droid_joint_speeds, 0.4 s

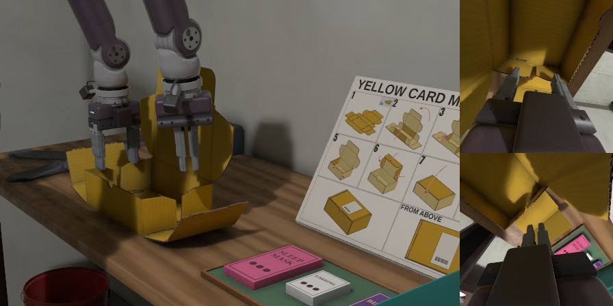R joints -11 36 30 89 2 19 -49, 468 -109 136, 9 3 -100, 85 -53 6, 10. L joints -5 36 48 72 -2 23 -82, 456 156 83, 1 1 -100, -100 -3 -1, 67. Torso joints 808. Base. Camera -161 -1139 475, 55 79 -26, 82 -57 -1

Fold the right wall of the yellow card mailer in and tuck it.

[0.17, -0.30, 0.14, 0.32, -0.18, -0.34, 1.20, 1.00, 0.00, 0.00, 0.00, 0.00, 0.00, 0.00, 0.00, 0.28, 0.000, 0.000, 0.000, 0.000]
